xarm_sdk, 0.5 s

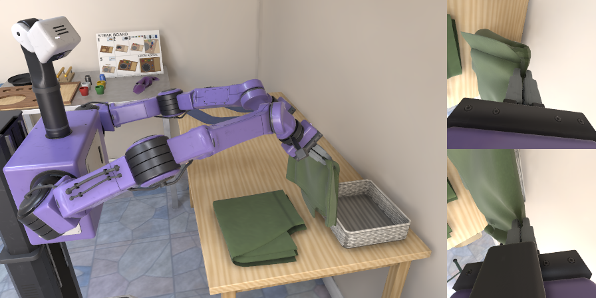R 768 -118 298, 74 6 -67, 66 6 75, 7. L 753 56 298, 75 6 -66, 66 5 75, 7. Base. Camera 385 -939 815, 11 87 -49, 99 -14 -2
right.set_servo_cartesian([768.3, -118.1, 298.1, 131.7, 0.0, 94.8])
right.set_gripper_position(63)
left.set_servo_cartesian([753.2, 56.5, 297.7, 131.5, 0.0, 94.6])
left.set_gripper_position(65)
base.move(0.0, 0.0, 0.0)

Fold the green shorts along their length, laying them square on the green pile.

right.set_servo_cartesian([753.1, -119.9, 247.5, 128.9, -0.1, 94.8])
right.set_gripper_position(41)
left.set_servo_cartesian([738.1, 55.4, 247.4, 129.0, 0.1, 94.7])
left.set_gripper_position(43)
